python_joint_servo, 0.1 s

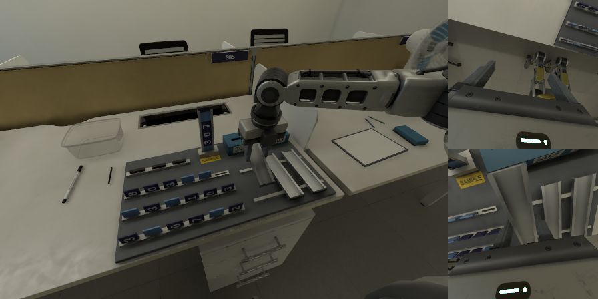R joints 91 53 -97 107 84 -81 55, 451 -230 100, 10 0 -100, -1 -100 0, 44. L joints 143 79 -107 125 120 -113 50, 280 320 304, 0 0 -100, 0 -100 0, 110. Torso joints 321. Base. Head -18 42. Camera 120 -26 460, 71 -23 -67, -31 -95 0
right.servo_j([1.596, 0.926, -1.691, 1.864, 1.472, -1.415, 0.956])
right.gripper.move(0.044)
left.servo_j([2.495, 1.381, -1.859, 2.180, 2.088, -1.971, 0.881])
left.gripper.move(0.110)
torso.move(0.321)
base.move(0.000, 0.000, 0.000)
head.move(-0.313, 0.734)

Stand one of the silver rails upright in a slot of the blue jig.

right.servo_j([1.609, 0.965, -1.697, 1.945, 1.321, -1.329, 1.026])
right.gripper.move(0.034)
